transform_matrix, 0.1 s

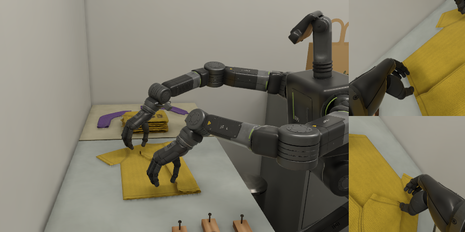R 708 -130 52, 2 0 -100, 92 40 2, 36, tips 15 21 124, 21 72 126, 4 72 125, -12 73 122, -28 75 109. L 626 160 52, 2 0 -100, -100 0 -2, 36, tips 15 -22 124, 21 -72 125, 4 -72 125, -13 -73 122, -28 -75 109. Base. Camera 716 1143 587, -11 -94 -31, -99 12 1
right matrix: -0.402 0.915 0.021 0.708 0.915 0.402 0.004 -0.130 -0.005 0.021 -1.000 0.052; gripper: 0.036; thumb: 0.015 0.021 0.124; index: 0.021 0.072 0.126; middle: 0.004 0.072 0.125; ring: -0.012 0.073 0.122; little: -0.028 0.075 0.109
left matrix: 0.001 -1.000 0.020 0.626 -1.000 -0.001 0.000 0.160 0.000 -0.020 -1.000 0.052; gripper: 0.036; thumb: 0.015 -0.022 0.124; index: 0.021 -0.072 0.125; middle: 0.004 -0.072 0.125; ring: -0.013 -0.073 0.122; little: -0.028 -0.075 0.109
base: 0.000 0.000 0.000

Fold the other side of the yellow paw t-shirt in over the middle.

right matrix: -0.402 0.916 0.021 0.706 0.916 0.402 0.004 -0.130 -0.005 0.021 -1.000 0.053; gripper: 0.035; thumb: 0.015 0.022 0.124
left matrix: 0.001 -1.000 0.020 0.624 -1.000 -0.001 0.000 0.161 0.000 -0.020 -1.000 0.053; ring: -0.013 -0.073 0.121; little: -0.027 -0.075 0.109
base: 0.007 0.000 0.000
